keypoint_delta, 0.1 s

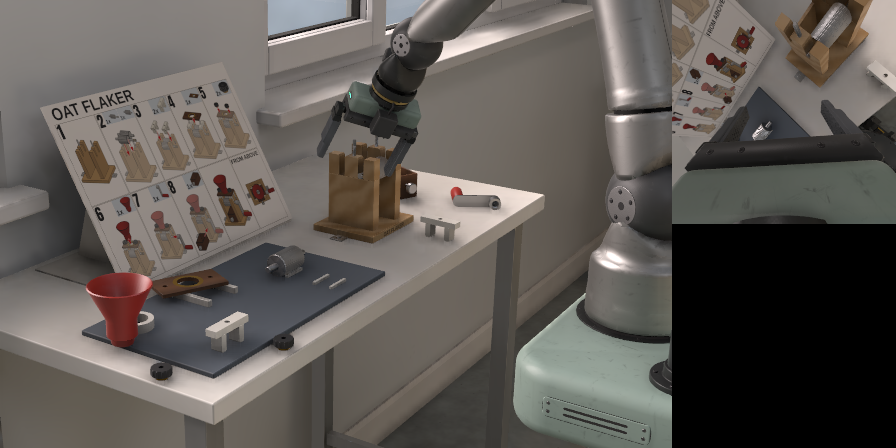R 37 484 1701, -38 87 31, 92 32 21, 105. Camera 647, 0 33 94, 100 -1 0

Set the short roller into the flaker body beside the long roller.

R475522461505513459485487530
